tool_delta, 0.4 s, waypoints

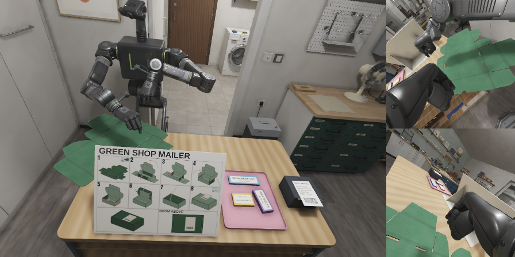R -190 584 704, 43 87 -25, 74 -50 -44, 0, tips 21 44 80, 18 45 124, 6 44 74, -10 40 66, -22 39 59. L -218 584 949, -9 100 0, 19 2 98, 0, tips 21 -44 81, 17 -48 124, 6 -44 74, -10 -40 67, -22 -38 59. Base. Camera 1564, 6 61 79, 99 -10 0

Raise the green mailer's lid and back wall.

R494503507500500500500t500500500i500502500m500500500r500500500l500500500 L497492503499500500500t499500500i499499500m500500500r500500501l500500500 B535503501
